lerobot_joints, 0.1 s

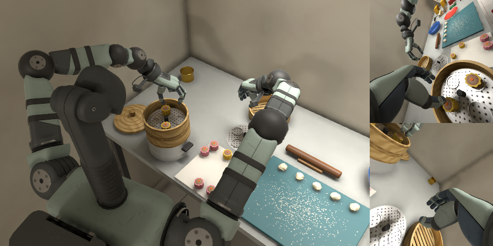R joints 120 10 11 55 -34 -39 -37, 661 -98 160, 6 12 -99, 50 86 13, 30, tips 12 18 104, 18 60 105, 3 61 105, -11 61 102. L joints 142 33 39 99 21 -33 -69, 524 125 200, -1 0 -100, -49 87 0, 44, tips 13 -11 105, 20 -67 105, 5 -68 105, -8 -34 55. Torso joints 630. Base. Camera -239 -384 1022, 60 36 -72, 45 -89 -7
{"right_j1.pos": 119.7, "right_j2.pos": 9.6, "right_j3.pos": 11.0, "right_j4.pos": 54.9, "right_j5.pos": -33.8, "right_j6.pos": -39.1, "right_j7.pos": -37.5, "right_grip.pos": 37, "right_thumb_x.pos": 12.3, "right_thumb_y.pos": 17.9, "right_thumb_z.pos": 104.4, "right_index_x.pos": 17.9, "right_index_y.pos": 60.1, "right_index_z.pos": 105.5, "right_middle_x.pos": 3.4, "right_middle_y.pos": 60.7, "right_middle_z.pos": 105.2, "right_ring_x.pos": -11.0, "right_ring_y.pos": 60.9, "right_ring_z.pos": 102.0, "left_j1.pos": 141.6, "left_j2.pos": 32.9, "left_j3.pos": 39.0, "left_j4.pos": 98.6, "left_j5.pos": 21.3, "left_j6.pos": -33.3, "left_j7.pos": -68.9, "left_grip.pos": 54, "left_thumb_x.pos": 12.7, "left_thumb_y.pos": -10.9, "left_thumb_z.pos": 104.6, "left_index_x.pos": 20.1, "left_index_y.pos": -67.4, "left_index_z.pos": 104.9, "left_middle_x.pos": 5.3, "left_middle_y.pos": -67.5, "left_middle_z.pos": 105.2, "left_ring_x.pos": -8.0, "left_ring_y.pos": -33.9, "left_ring_z.pos": 55.1, "t1.pos": 629.5, "forward.pos": 0.0, "left.pos": 0.0, "turn_left.pos": 0.0}

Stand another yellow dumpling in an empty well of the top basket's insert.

{"right_j1.pos": 119.7, "right_j2.pos": 9.6, "right_j3.pos": 11.0, "right_j4.pos": 54.8, "right_j5.pos": -33.8, "right_j6.pos": -39.2, "right_j7.pos": -37.4, "right_grip.pos": 37, "right_thumb_x.pos": 12.4, "right_thumb_y.pos": 17.7, "right_thumb_z.pos": 104.4, "right_index_x.pos": 17.9, "right_index_y.pos": 60.2, "right_index_z.pos": 105.4, "right_middle_x.pos": 3.4, "right_middle_y.pos": 60.7, "right_middle_z.pos": 105.1, "right_ring_x.pos": -10.9, "right_ring_y.pos": 60.6, "right_ring_z.pos": 102.0, "left_j1.pos": 139.7, "left_j2.pos": 27.3, "left_j3.pos": 45.2, "left_j4.pos": 99.2, "left_j5.pos": 23.6, "left_j6.pos": -27.7, "left_j7.pos": -59.9, "left_grip.pos": 54, "left_thumb_x.pos": 12.9, "left_thumb_y.pos": -10.7, "left_thumb_z.pos": 104.6, "left_index_x.pos": 20.1, "left_index_y.pos": -67.4, "left_index_z.pos": 104.9, "left_middle_x.pos": 5.2, "left_middle_y.pos": -66.7, "left_middle_z.pos": 105.1, "left_ring_x.pos": -8.1, "left_ring_y.pos": -33.7, "left_ring_z.pos": 54.8, "t1.pos": 629.0, "forward.pos": -0.1, "left.pos": -0.2, "turn_left.pos": 0.0}
